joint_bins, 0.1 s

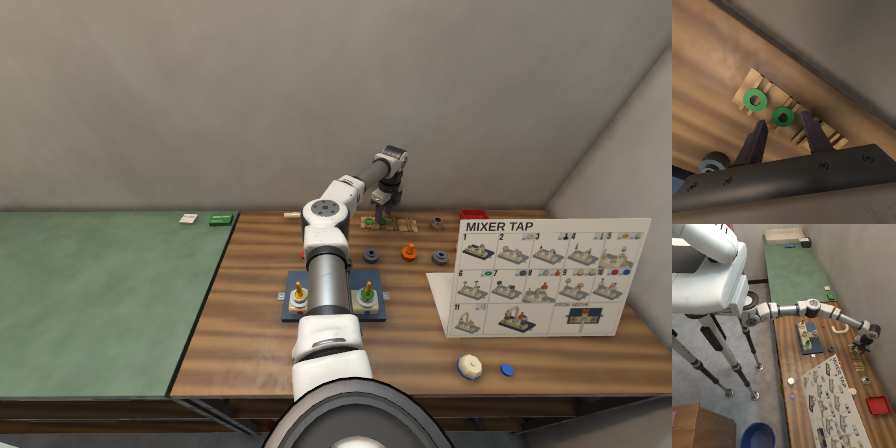R joints -22 85 92 48 93 85 98, 925 -19 843, 1 0 -100, 83 -55 1, 47. Torso joints 652. Base. Head 11 45. Camera 250 16 1446, 70 14 -70, 20 -98 0

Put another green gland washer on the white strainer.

128 127 129 129 129 127 127 110 128 128 128 128 128 128
